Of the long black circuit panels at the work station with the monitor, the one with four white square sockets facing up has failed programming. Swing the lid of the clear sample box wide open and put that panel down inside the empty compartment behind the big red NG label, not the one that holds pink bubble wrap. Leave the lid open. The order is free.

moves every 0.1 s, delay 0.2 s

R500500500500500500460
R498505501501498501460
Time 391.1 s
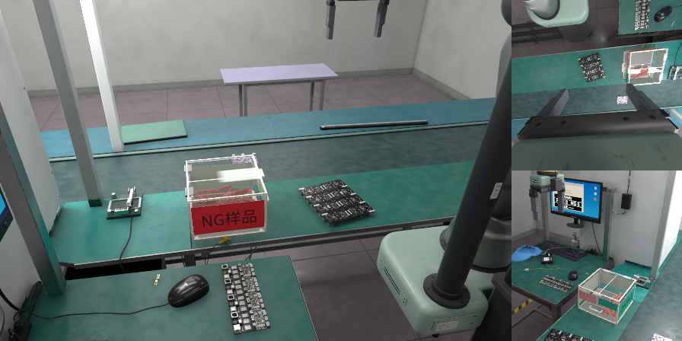C531 R560552488500600500401500483109e623524431

R496512502503496504460
R492521504505493507460
R489529505506490509460
R487534507507489510470
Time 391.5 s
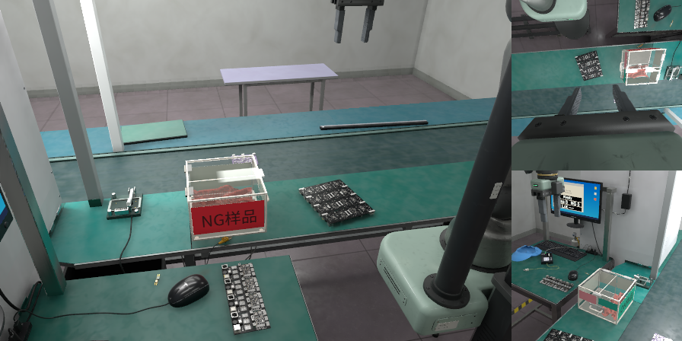C531 R558558489494600504403495477030e626524428

R486535507508489511500
R486535506508488512500
R486535506508488512500
R486535506508488512500
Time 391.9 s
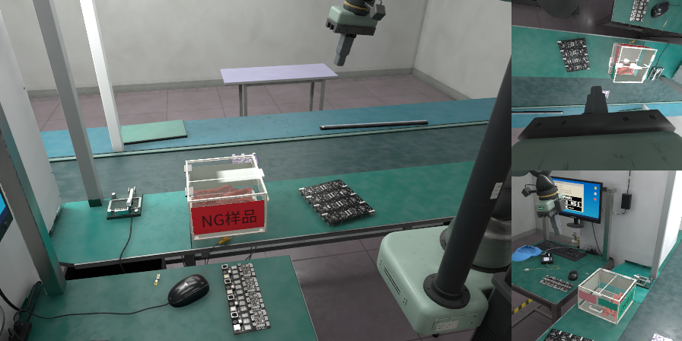C531 R551575492474596513412482457000e630523421

R486535505508487512500
R486534505508487512500
R485534505508488512500
R486535506508488512500
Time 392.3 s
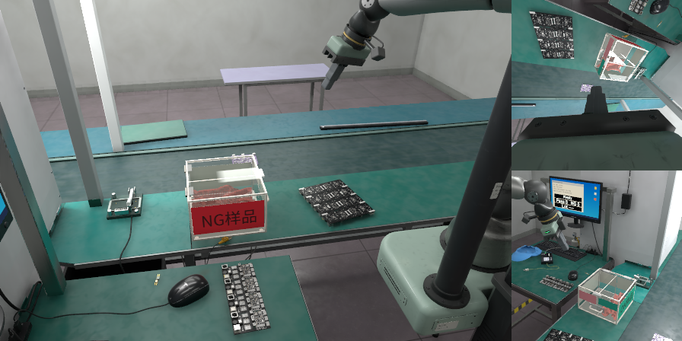C531 R546589494456588517424474440000e632523419

R486535505508488511500
R486533504508488511500
R487532504508489511500
R488531505507489511500
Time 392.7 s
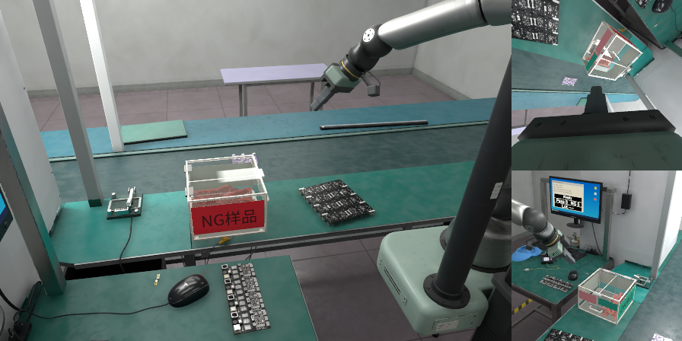C531 R539605496439577518442471424000e630523424

R488531504507488510500
R488531504508488510500
R487532504508488511500
R487533504508488512500
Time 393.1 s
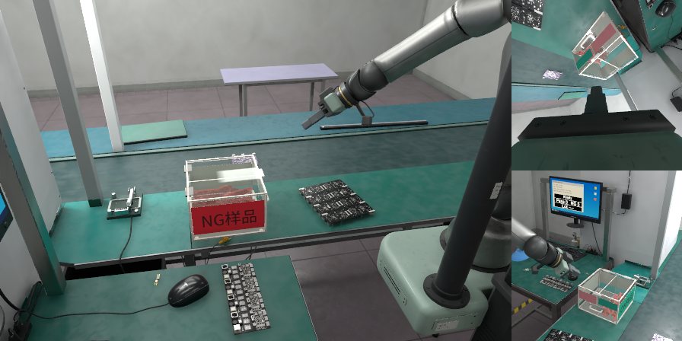C531 R533621498423563513463473411000e622525435

R487533504508488512500
R487532504509488512500
R488533504509488512500
R488533504509488512500
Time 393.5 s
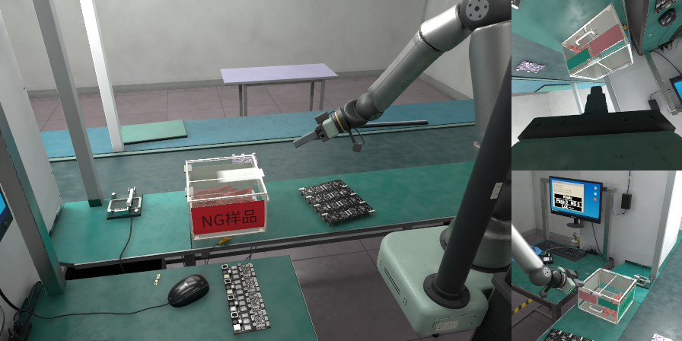C531 R527636500412547504485480403000e612532455

R488533503508488512500
R488534503508488512500
R489533502508488511500
R490531502507489510500
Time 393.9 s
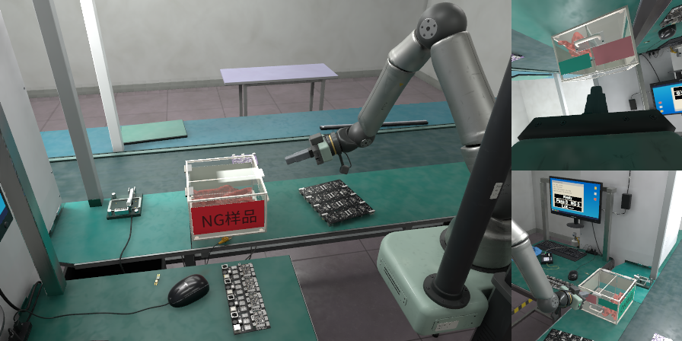C531 R523649502405532494503490401000e601548476

R492524501506492508500
R495516501504494505500
R498507500
R500502501500500501500
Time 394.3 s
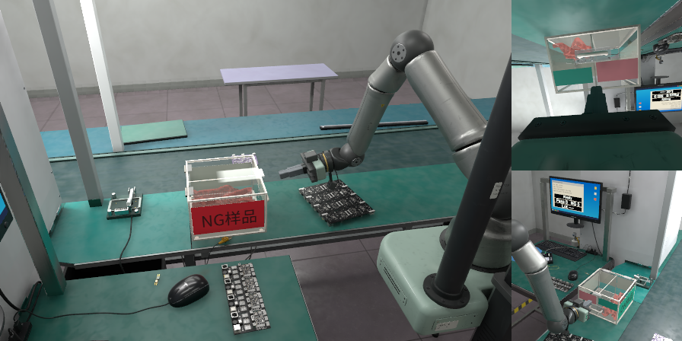C531 R519660502404521483517500402000e596562488

hold
R500500500500500500500
R497500499
R488502499
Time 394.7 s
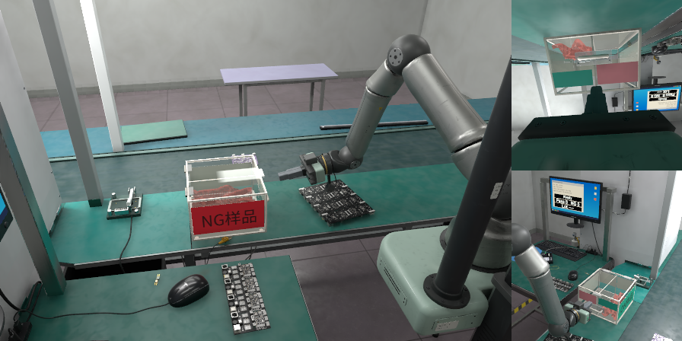C531 R519660503404521483518500402000e596563489

R480504498
R477503498500500499500
R478501497
R482499497
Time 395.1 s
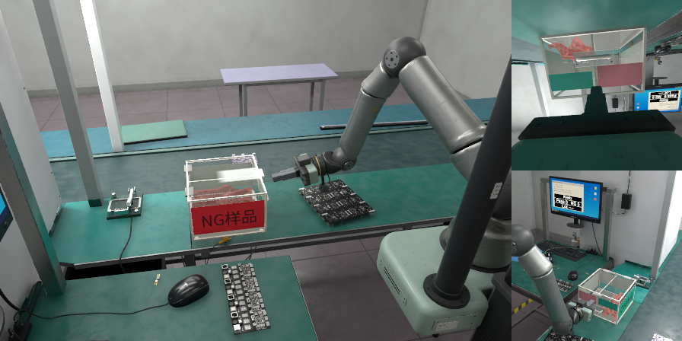C531 R512662502404521482518500402000e592565489

R487496498
R494492499
R498489500
R500488500
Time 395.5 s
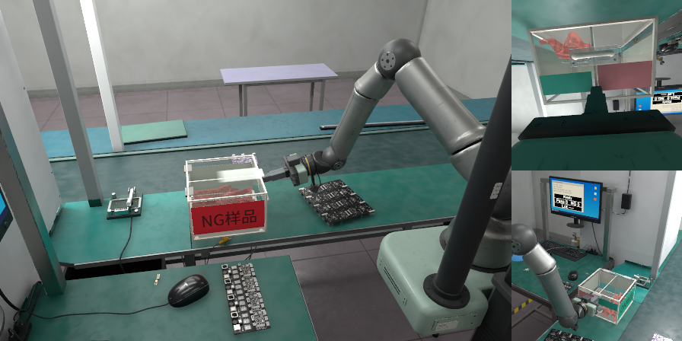C531 R506659501404521483518500402000e590565487

R499485500
R496477499
R491471498
R485462497500500499500
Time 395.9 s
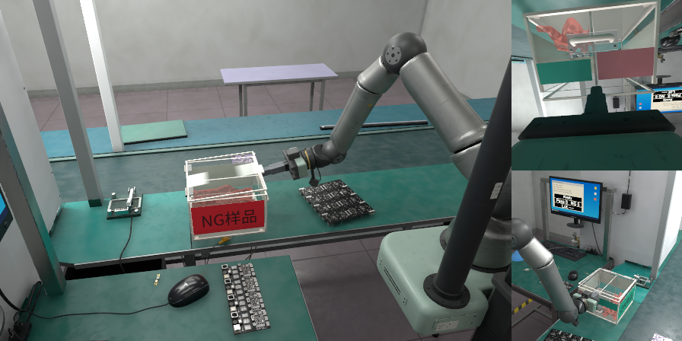C531 R504651501404522483518500402000e592559483

R479457495501501497500
R473457494501502496500
R470459494501503495500
R467462494501504494500
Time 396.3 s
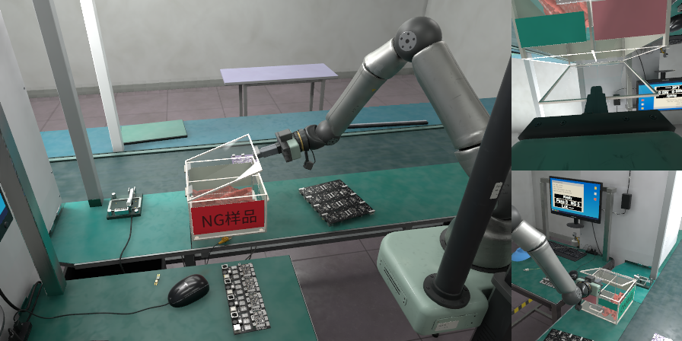C531 R494633499405527485516500401000e594548472

R463465493501504493500
R460470493501503493500
R457474492501503494500
R455480491500504494500
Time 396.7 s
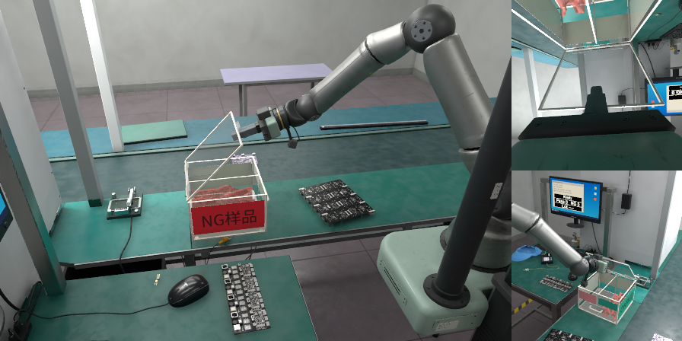C531 R480619496407536490511500401000e593542462

R453484491500504493500e477507487
R452489491501504493500
R454494490501504494500
R460499493500504494500
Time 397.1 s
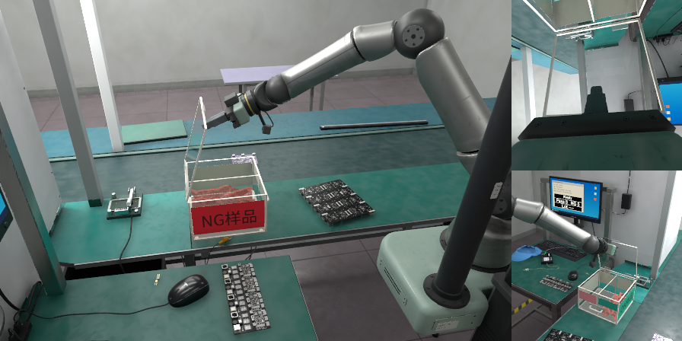C531 R456611491411546496505500400000e583546457

R467501494500503495500
R473502495500502496500
R480503497500502497500
R490502498
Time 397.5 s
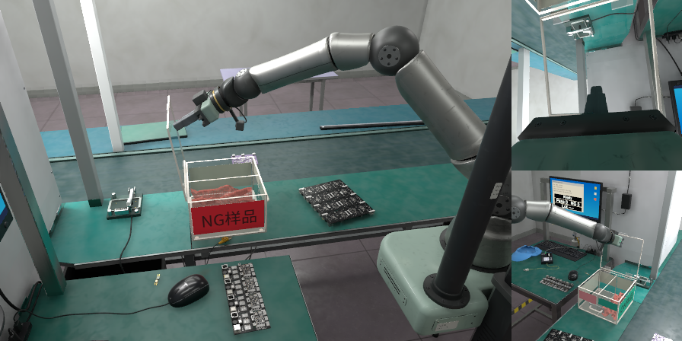C531 R442612489415553499502500400000e570553451

hold
R501500501
hold
hold
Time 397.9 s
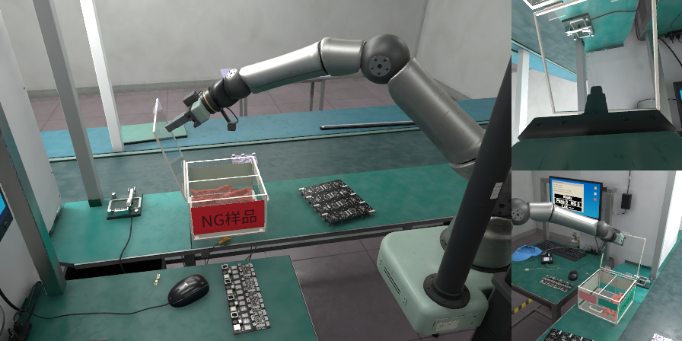C531 R441612489415553500501500400000e568555450

R510502496500499498500
R521504491500499495500
R532505486500499493500
R540509480500498491540
R542514474501497489540e519478477
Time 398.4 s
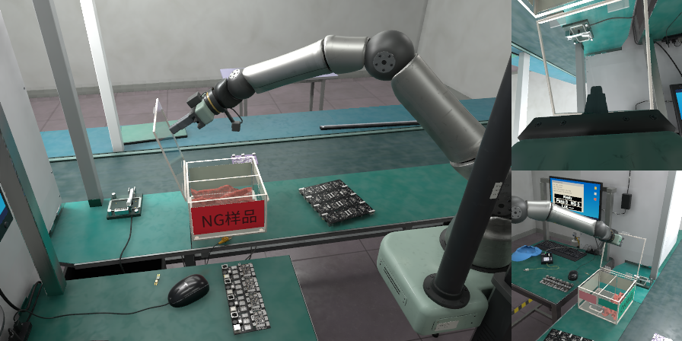C531 R447613486418557499502500400000e573549447

R539518469501497487540
R531523464501497486540
R526526462501497486538
R520529460501497487500
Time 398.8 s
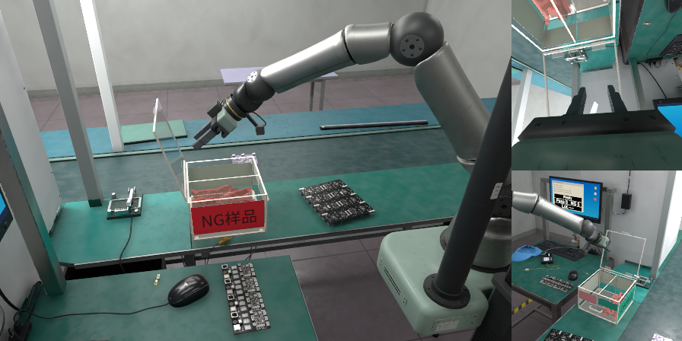C531 R466621472431572496506501400069e580541437

R517530459502497487500
R515530459502497487500
R515529458501497487500
R515529459501498487500e490506471
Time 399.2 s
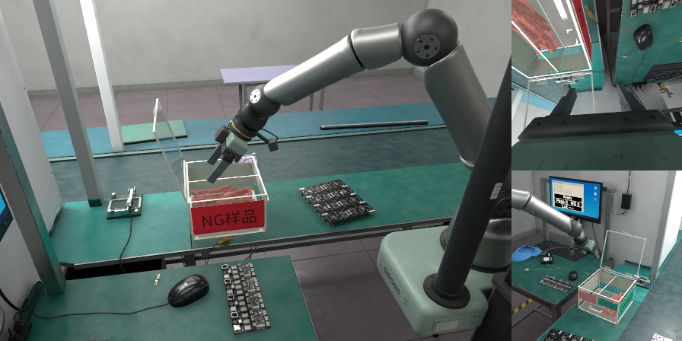C531 R474634453446584495511502401078e579541427

R515530459502498487500e489508469
R515529458502497487500e490509472
R516529460501497487500e490511474
R515530461501497488500
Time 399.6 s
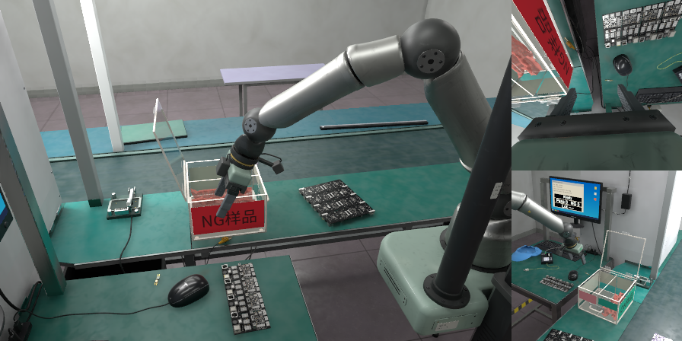C531 R481648435464593496515501401078e574544414

R514533463502498489500
R512533467501498491500
R510533472501498492500
R509534477501499493500
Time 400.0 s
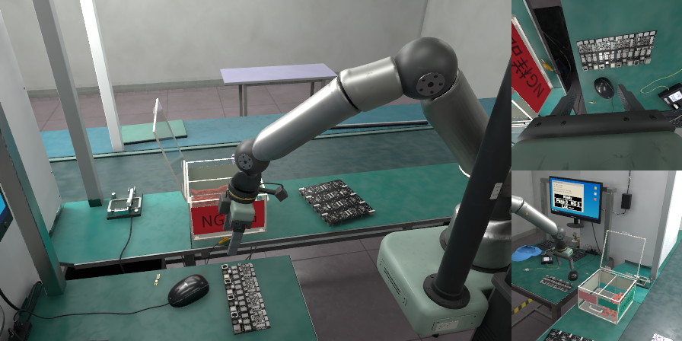C531 R486660420479598497518501402078e569550404

R507534479501499495500
R506528485500499497500e489516488
R504522489500499498500e492512490
R502512494
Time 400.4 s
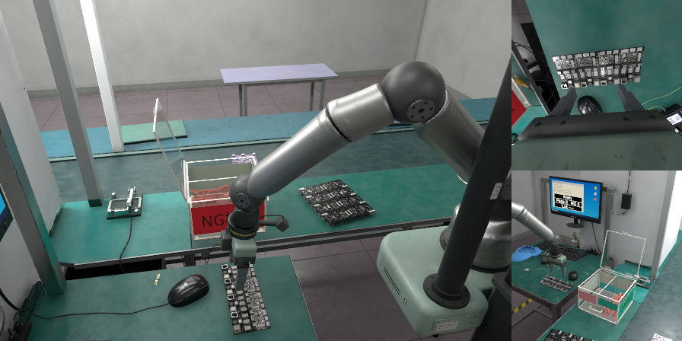C531 R490676410489599497520500402078e563558398

hold
hold
R500500500
R500502501
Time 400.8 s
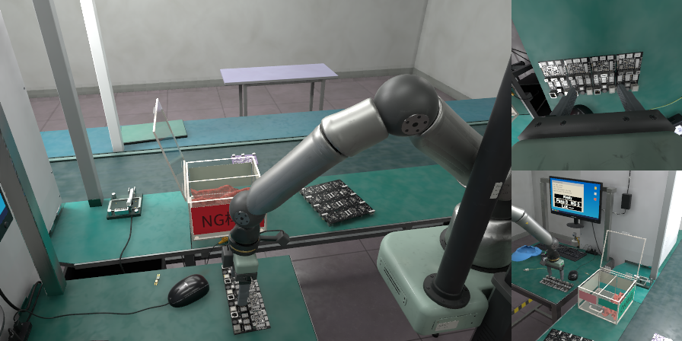C531 R491679408489599498521500402078e562559397

R500509505500500499500
R499516508
R499517506
R500514501
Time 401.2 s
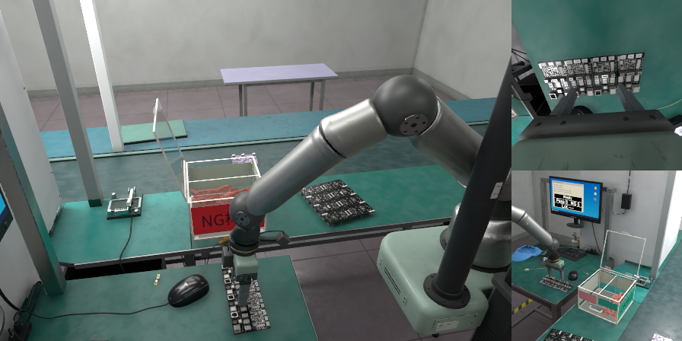C531 R491682409490599498521500402078e560562398

R499508500
hold
R500501500
R500501500500499500460
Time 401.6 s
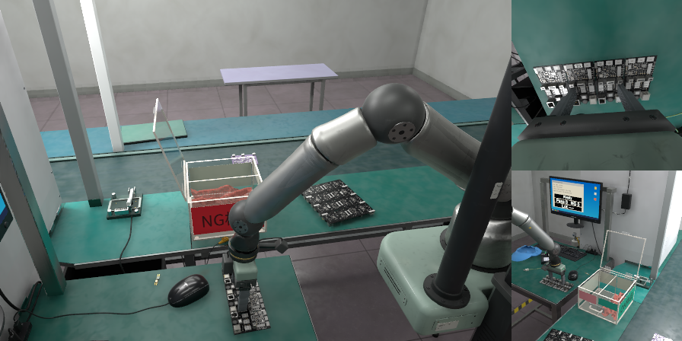C531 R491687410490599498521500402078e558564399

R500501500500500500460
R500501500500500500460
R500501500500500500490
R500501500500500500490
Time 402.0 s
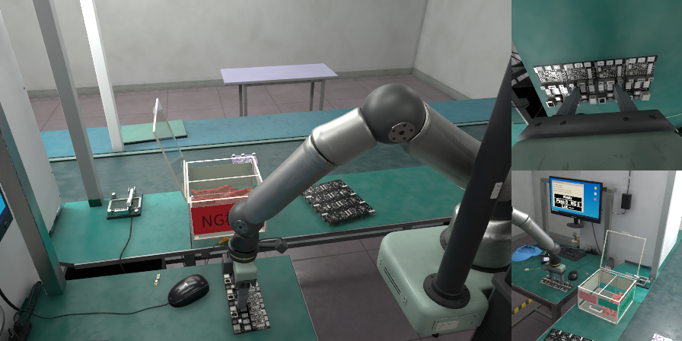C531 R491687410490599498521500402064e558564398

R500501500500500500490
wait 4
R500493501
R500483502500502500500
R500469504500506500500
R499460508500509500500
R499456512500513500500
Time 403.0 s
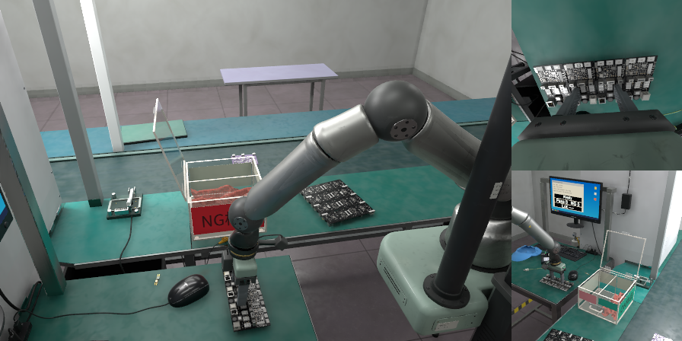C531 R490679411490599498517500401064e561560398

R498458515500517500500
R499467516500519500500e511488504
R499477516500519500500
R499483517500519500500
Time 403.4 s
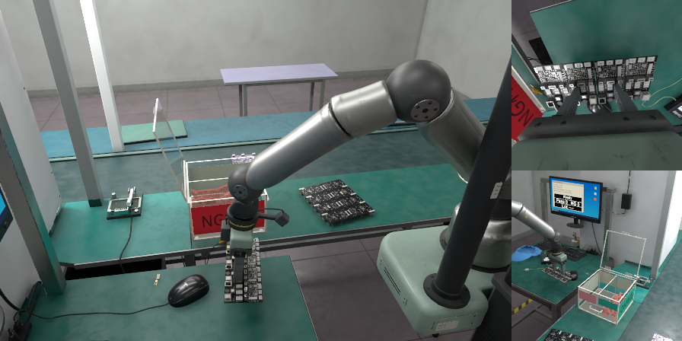C531 R490662417490599501493500400064e568552399

R500486516500518499500
R500487516500518500500
R500488516500519500500
R501487516500519500500e502497504
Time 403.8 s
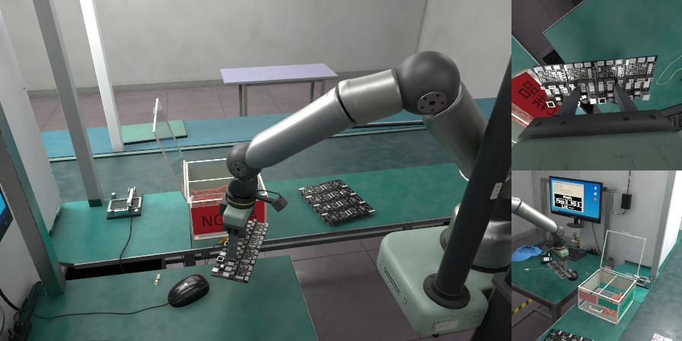C531 R490655425491599503464500407064e570551399

R500487516501518500500e502496506
R501487517501518500500e501498503
R500489517500518500500e499500501
R499489519500518500500e497502501
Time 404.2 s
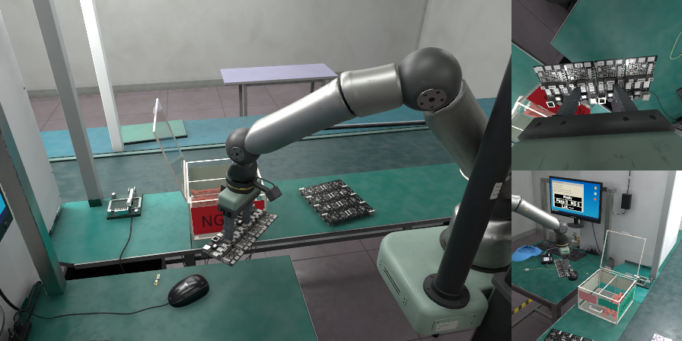C531 R490650431492599506442500419064e571549401

R498490523500519500500
R497492528500519500500
R494495536500518500500
R492499544500518500500
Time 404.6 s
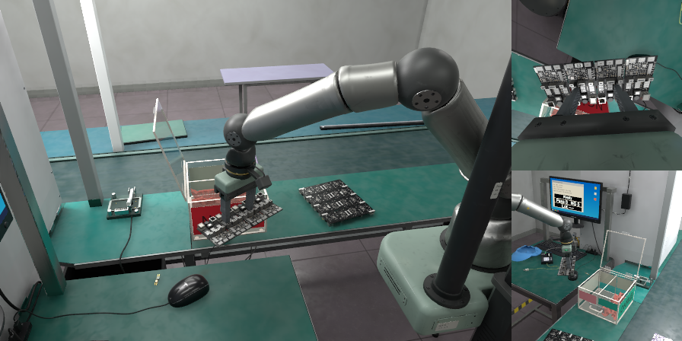C531 R490646441494599508421500439064e568551403

R490501550500518500500
R489503552500517500500e477522523
R488504552500515501500e478524525
R488506547501513501500
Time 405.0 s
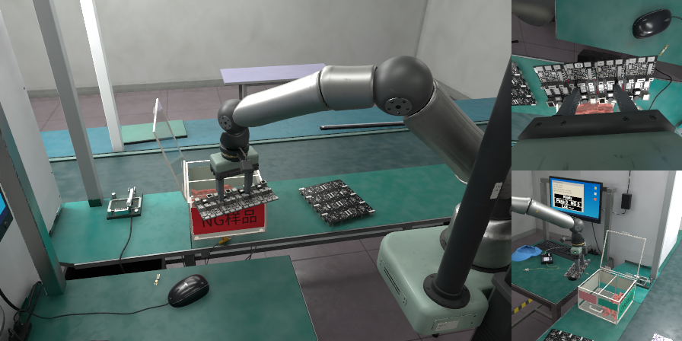C531 R486645461497600509407500464064e559559412

R489507541501510500500
R490509531500505500500
R491509522500502501500
R495505511
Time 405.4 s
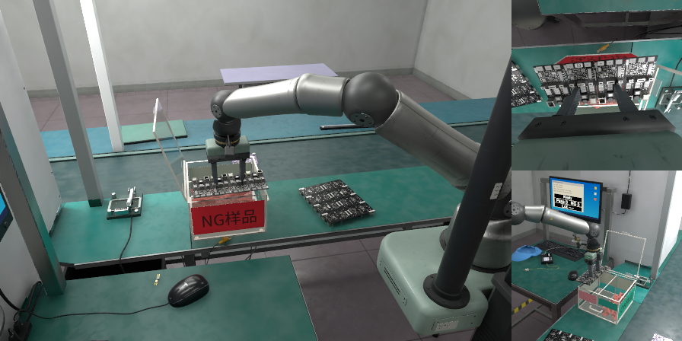C531 R481648481499599510402501481064e552569424

R498502503500500500500
hold
hold
R500504498
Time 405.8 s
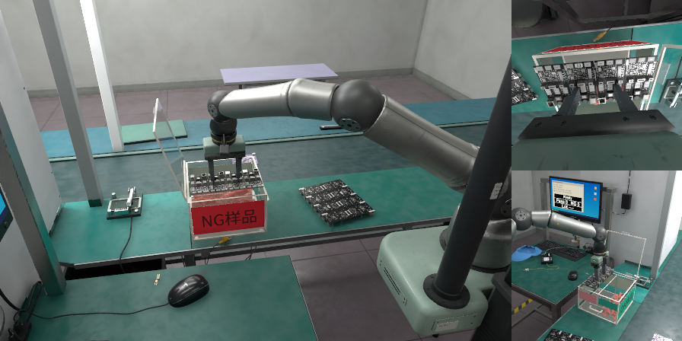C531 R479650485498599510402500482064e550571426

R500509497
R500512498
R500514500
R500521501
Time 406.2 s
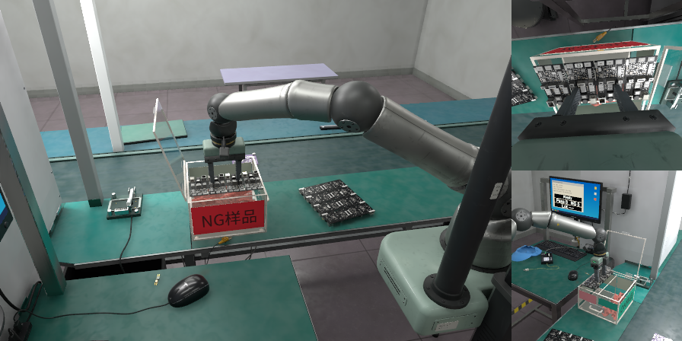C531 R479653484498599510402500482064e550572426

R500528500
R500534499
R500539500e491519498
R500542500
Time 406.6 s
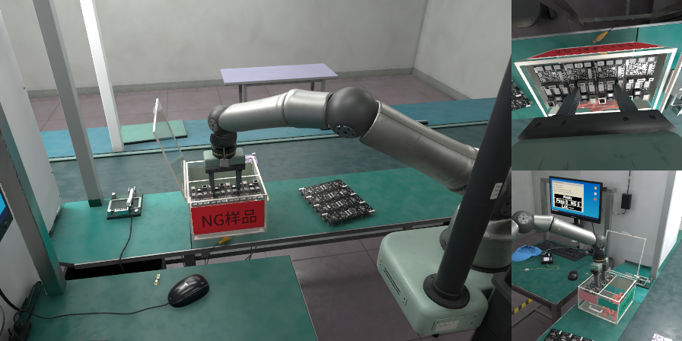C531 R479664484498599510402500482064e547577426

R500540499
R500531500
R500522500
R500514500
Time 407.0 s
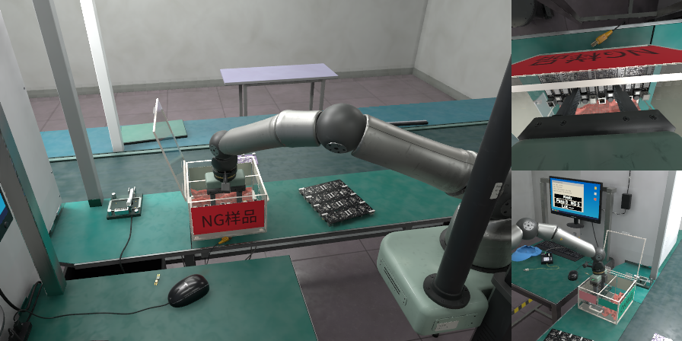C531 R479683484498599510402500482064e543586427

R500510500
R500504500
hold
R500500500
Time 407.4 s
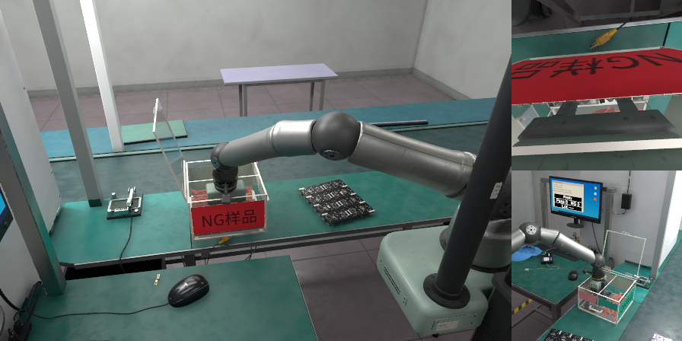C531 R479688484498599510402500482064e543588428

hold
R500500500500500500514
hold
hold
hold
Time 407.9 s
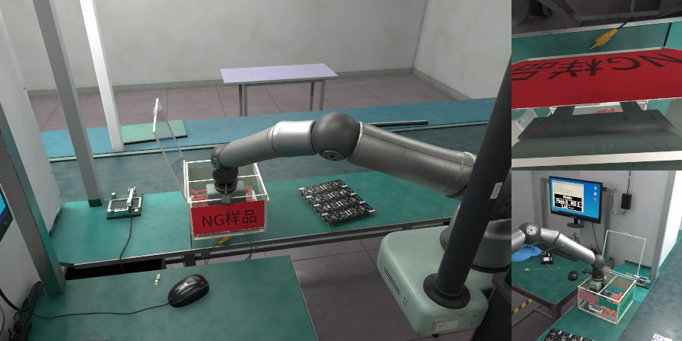C531 R479688484498599510402500482078e543588428

R500499500
R500492500
R501482500
R501470500
R502462500
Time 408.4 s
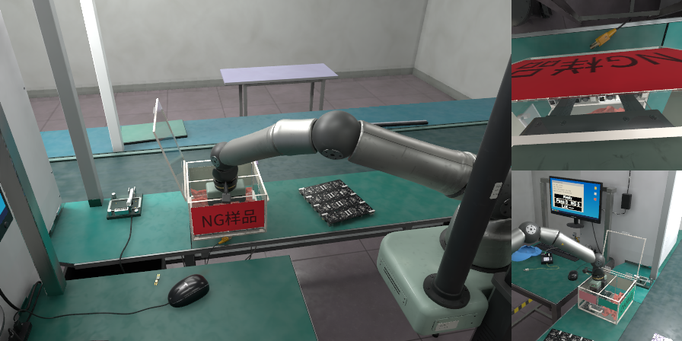C531 R479684484498599510402500482078e543586427

R503454501e510477493
R503448501
R502446499
R504447500500501500500
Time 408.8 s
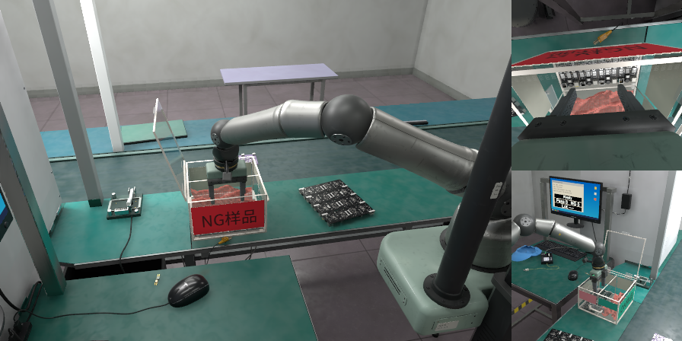C531 R480664485498599510402500482078e548575425

R509449498
R513453496
R513463495
R511475497e510487492
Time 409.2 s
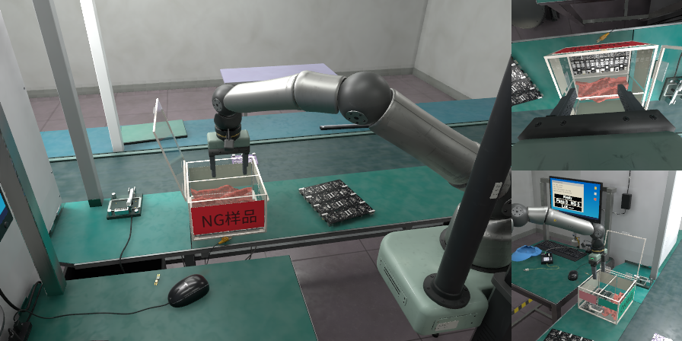C531 R484641483498599510402499483078e555563423

R506488498e504495494
R501496499e501499498
Re500500501
hold
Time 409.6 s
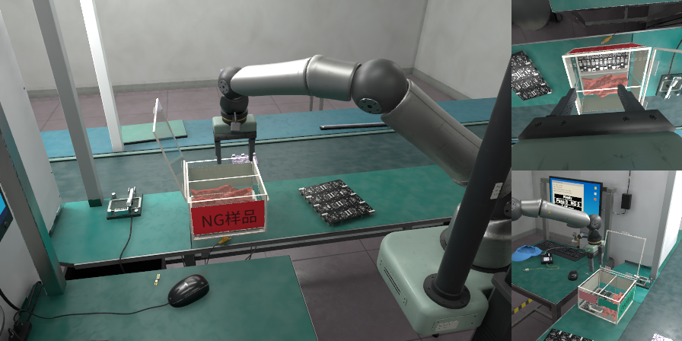C531 R487634483498599510402500483078e558560421

hold
hold
hold
hold
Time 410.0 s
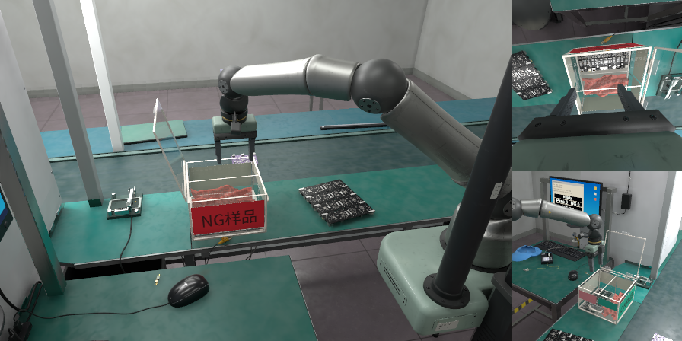C531 R487634483498599510402500483078e558560422

hold
hold
hold
hold
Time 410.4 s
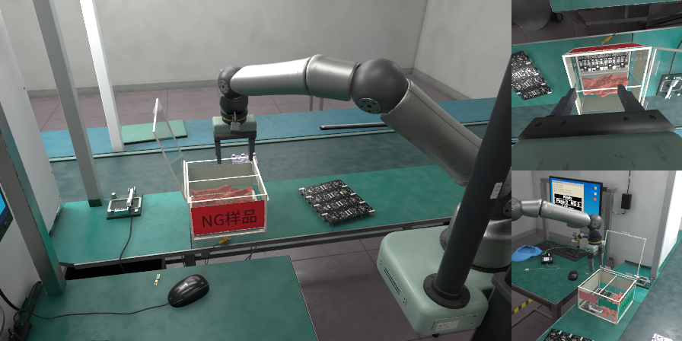C531 R487634483498599510402500483078e558560422

done
